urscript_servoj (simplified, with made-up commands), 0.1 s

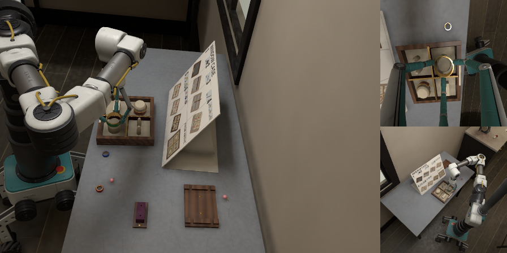R joints 97 86 -88 136 -88 93 104, 308 -293 895, 0 0 -100, -60 80 0, 56, tips 0 -34 199, 30 17 199, -30 17 199. Torso joints 282. Base. Camera 124 -1174 1707, 36 64 -68, 92 -38 12
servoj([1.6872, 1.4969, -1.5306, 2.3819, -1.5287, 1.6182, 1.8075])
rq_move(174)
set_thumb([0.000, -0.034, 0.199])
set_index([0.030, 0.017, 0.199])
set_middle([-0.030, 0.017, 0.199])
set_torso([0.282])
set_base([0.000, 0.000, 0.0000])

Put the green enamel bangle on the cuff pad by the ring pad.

servoj([1.6819, 1.5060, -1.5342, 2.3787, -1.5278, 1.6066, 1.8038])
rq_move(195)
set_thumb([0.000, -0.028, 0.198])
set_index([0.019, 0.011, 0.197])
set_middle([-0.020, 0.011, 0.197])
set_base([0.000, 0.000, -0.0003])
